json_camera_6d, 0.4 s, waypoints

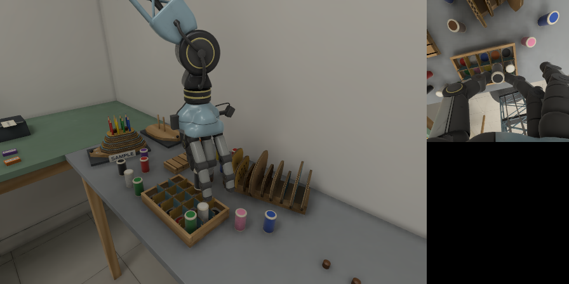R -36 67 574, -1 90 43, 50 37 -78, 24, tips 0 -25 176, 30 95 176, 0 22 178, -30 97 176. Base. Camera 477, 2 -89 -45
{"arm": {"position": [-0.036, 0.067, 0.574], "rotation": [0.863, -0.210, 0.459, 0.505, 0.374, -0.778], "gripper": 0.024, "thumb": [0.000, -0.025, 0.176], "index": [0.030, 0.095, 0.176], "middle": [0.000, 0.022, 0.178], "ring": [-0.030, 0.097, 0.176]}, "base": [0.000, 0.000, 0.000]}

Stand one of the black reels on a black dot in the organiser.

{"arm": {"position": [0.001, 0.088, 0.568], "rotation": [0.864, -0.214, 0.456, 0.504, 0.372, -0.779], "gripper": 0.010, "thumb": [0.000, -0.018, 0.173], "index": [0.030, 0.095, 0.176], "middle": [0.000, 0.011, 0.174], "ring": [-0.030, 0.097, 0.176]}, "base": [0.000, 0.000, 0.000]}
